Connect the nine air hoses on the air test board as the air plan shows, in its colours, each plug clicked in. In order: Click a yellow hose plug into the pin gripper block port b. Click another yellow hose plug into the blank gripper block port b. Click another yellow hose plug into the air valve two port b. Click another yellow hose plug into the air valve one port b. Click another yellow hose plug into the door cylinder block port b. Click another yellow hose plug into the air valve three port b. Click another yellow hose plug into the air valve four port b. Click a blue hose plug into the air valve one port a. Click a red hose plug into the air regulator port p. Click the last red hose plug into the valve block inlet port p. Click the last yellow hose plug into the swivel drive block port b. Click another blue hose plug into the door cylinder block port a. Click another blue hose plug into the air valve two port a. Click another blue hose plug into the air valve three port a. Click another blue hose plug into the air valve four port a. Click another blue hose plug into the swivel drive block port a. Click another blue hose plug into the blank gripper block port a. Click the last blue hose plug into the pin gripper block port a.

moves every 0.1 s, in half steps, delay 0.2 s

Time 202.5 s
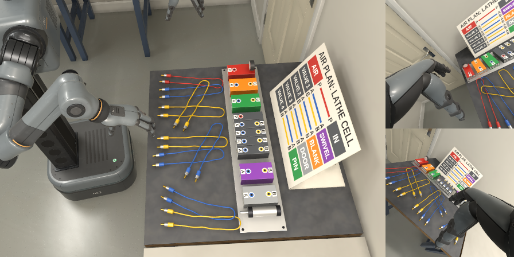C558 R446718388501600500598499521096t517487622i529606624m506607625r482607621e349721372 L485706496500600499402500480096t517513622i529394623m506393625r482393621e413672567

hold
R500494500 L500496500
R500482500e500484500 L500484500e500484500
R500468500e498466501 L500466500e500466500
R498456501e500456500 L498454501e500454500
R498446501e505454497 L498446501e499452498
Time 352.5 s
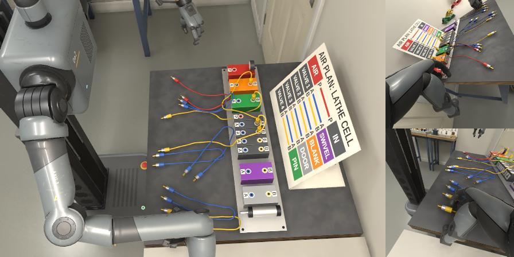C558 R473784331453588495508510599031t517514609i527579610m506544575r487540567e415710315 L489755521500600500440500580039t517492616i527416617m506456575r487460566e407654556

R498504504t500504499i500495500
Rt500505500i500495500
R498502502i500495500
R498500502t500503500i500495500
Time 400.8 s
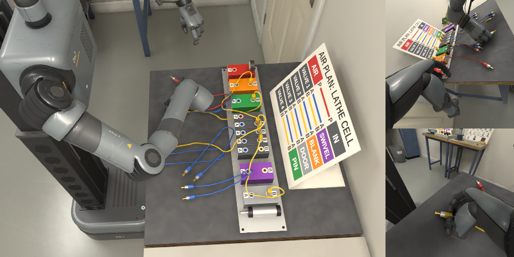C558 R467785444459588477469510594001t517533607i525556609m506544573r487540565e459715357 L489755521500600500440500580039t517492616i527416617m506456575r487460566e406654556

Rt503512495i499487493m500500497r500500497
Rt503510495i499489494m500500497r500500497
Rm500500497r500500497
R500498498m500500497
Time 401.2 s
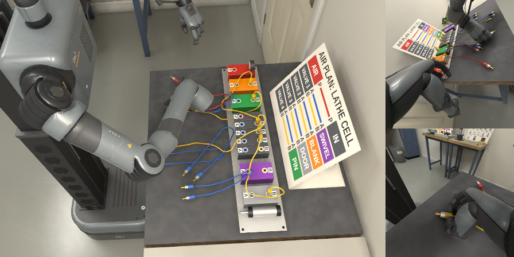C558 R467785444459588477469510594000t516533608i525556610m506544569r487540561e459715357 L489755521500600500440500580039t517492616i527416617m506456575r487460566e406654556

R504482490i499489493m500500497r500501497
R507462482500500498500m500500497
R517448473504504488500
R527440467509508478500t503512495i499488492m500501498r500501499
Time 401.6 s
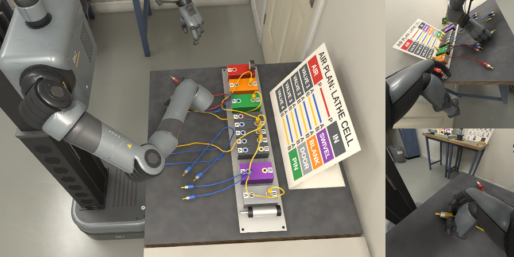C558 R468783442459588477469510594001t516533607i525556610m506544566r487541558e459713354 L489755521500600500440500580039t517492616i527416617m506456575r487460566e406654556

R539438463511510470500r500502499
R547440458511512468500t504514493i499486490
R553446458511512468500t504516492i499484489
R557452460511510466500t505518490i499482487
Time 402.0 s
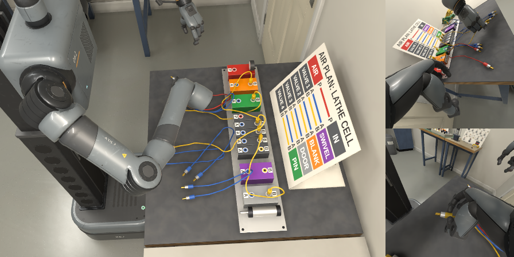C558 R475770435476596485477509597001t516533608i525556610m506545563r486543556e457707339 L489755521500600500440500580039t517492616i527416617m506456575r487460566e407654556

R559456460511510466500t505520489i499480485
R561460460513512468500i499481485
R561462460513512468500t505518491i499483487
R561466462511510466500t504514493i499486490
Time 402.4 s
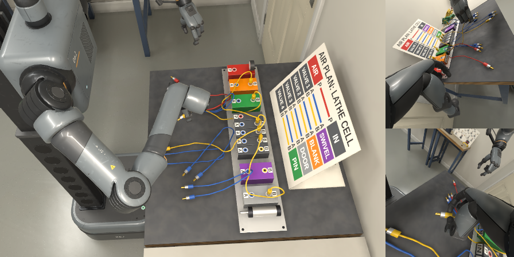C558 R488759427500600495487505599001t516533608i525556610m506545563r486543556e451701327 L489755521500600500440500580039t517492616i527416617m506456575r487460566e407654556

R561470462511510466500t504512495i499488492m500500499
R563470462511512466500t504514493i499486490
R563472464511512466500t504512495i499488492
R561474464511512466500t504514493i499486490
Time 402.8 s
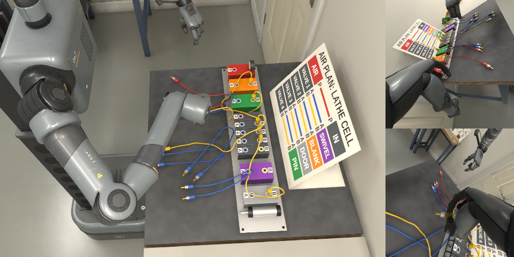C558 R503752419525597502496499600001t516533608i525556610m506545563r486543556e444697319 L489755521500600500440500580039t517492616i527416617m506456575r487460566e407654556

R561476464513510466500t505516492i499484489m500500501
R561476464513510464500t505519490i499482486
R561480464511512466500t505521489i498480485
R563480466511512466500t506523487i499479483
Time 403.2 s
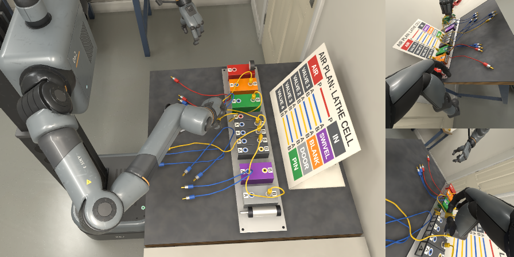C558 R517746411549587508502490599001t516533608i525556610m506545563r486543556e437697315 L489755521500600500440500580039t517492616i527416617m506456575r487460566e406654556

R563482468513512464500
R563484470513512464500
R563488472511512466500
R565494476511512466500
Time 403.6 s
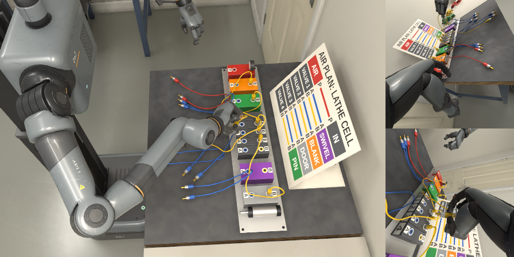C558 R531741404571570509507480598001t516533608i525556610m506545563r486543556e431704316 L489755521500600500440500580039t517492616i527416617m506456575r487460566e406654556

R567504482513512464500
R566518488511512466500
R550546494507508478500
R532568497504504490500
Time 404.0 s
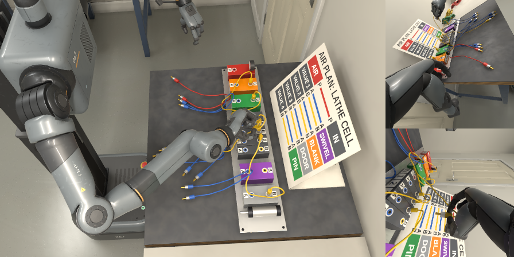C558 R546739399587549508509469595001t516533608i525556610m506545563r486543556e429718326 L489755521500600501440500580039t517492616i527416617m506456575r487460566e406654556

R516570499t506521488i499480484
R500562500t505517491i499483487m500501499r500500499
R494544500t504512494i499487491m500501498
R496528500t504510495i499489492m500500499
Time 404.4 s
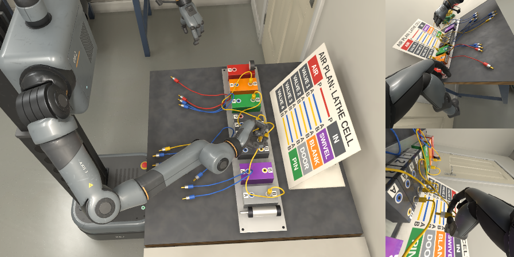C558 R553753398590542507509466594001t516533608i525556610m506545563r486543556e430724333 L489755521500600501440500580039t517492616i527416617m506456575r487460566e406654556

R498512502
R500504502t502512495i499488493r500500501
hold
hold
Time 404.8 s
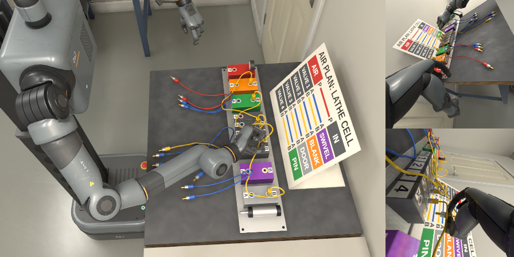C558 R552758398590542507509466594001t517533608i525556609m506545562r486543555e429725334 L489755521500600500440500580039t517492616i527416617m506456575r487460566e406654556

hold
R498508498498500498500
R498516496496500498500
R498522496496500496500
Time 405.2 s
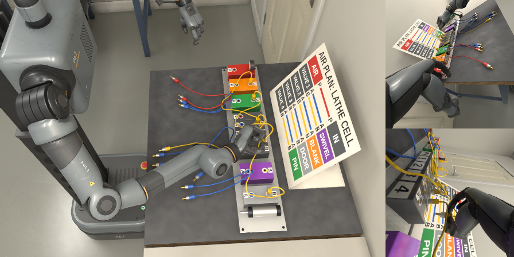C558 R552758398591542507509466594001t516533608i525556610m506545562r486543556e429725335 L489755521500600500440500580039t517492616i527416617m506456575r487460566e406654556

R498522500496500496500
R498524502t503514494i499487492m500500501
R500522502498500500500t504516492i499485490
R502516502t504518491i499483488
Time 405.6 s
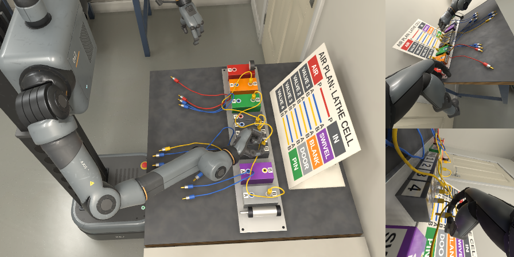C558 R551762397591540505508469595001t516533608i525555610m506545562r486543556e429726336 L489755521500600500440500580039t517492616i527416617m506456575r487460566e407654556

R502514502t504521489i498481486
Rt505523487i499479484
Rt506525486i498477482
hold
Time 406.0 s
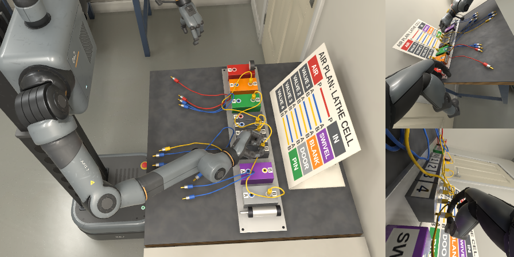C558 R551764397592539506508469595000t515533608i525555610m506545563r486543556e429727337 L489755521500600500440500580039t517492616i527416617m506456575r487460566e407654556

hold
Rt507524485
hold
R502506500
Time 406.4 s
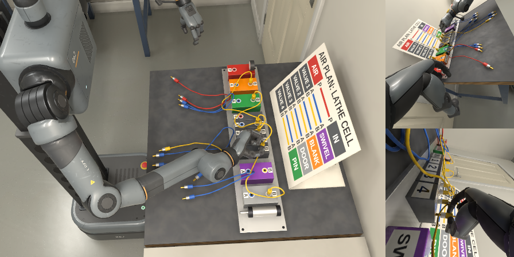C558 R551764398592539506507469595000t514534608i525555610m506545563r486543556e429727337 L489755521500600500440500580039t517492616i527416617m506456575r487460566e407654556

R502502500
R502498500
R502492502500500500500
R502496504502500500500
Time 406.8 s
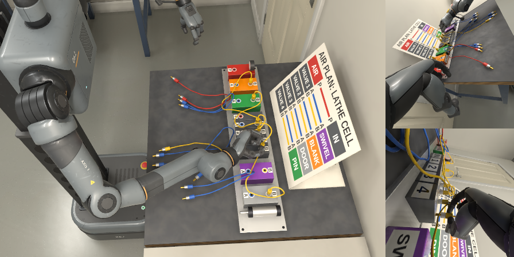C558 R551764398591540506508469595000t514534608i525555610m506545563r486543556e429727337 L489755521500600500440500580039t517492616i527416617m506456575r487460566e406654556

R502506504
R502510504
R502512504
R502512502
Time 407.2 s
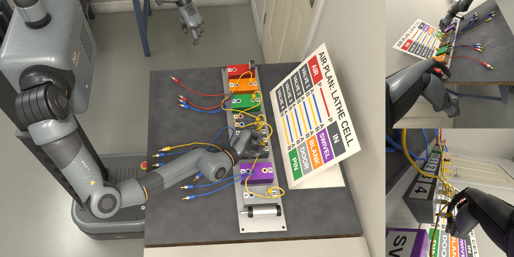C558 R551764398591540506508468595000t514534608i525555610m506545563r486543556e429727337 L489755521500600500440500580039t517492616i527416617m506456575r487460566e406654556

R502514502500502502500
hold
hold
hold
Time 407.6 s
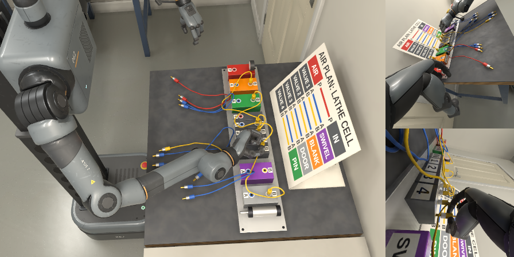C558 R551764398592540506508468594000t513534608i525555611m506545563r486543556e429727338 L489755521500600500440500580039t517492616i527416617m506456575r487460566e407654556

hold
hold
hold
hold
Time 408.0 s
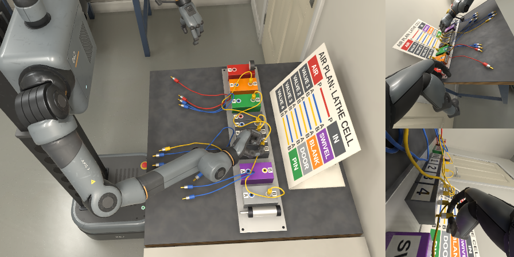C558 R551765398592540506508467594000t513534608i525555610m506545563r486543556e429727338 L489755521500600500440500580039t517492616i527416617m506456575r487460566e406654556

hold
hold
R502506498
R502502498502500502500
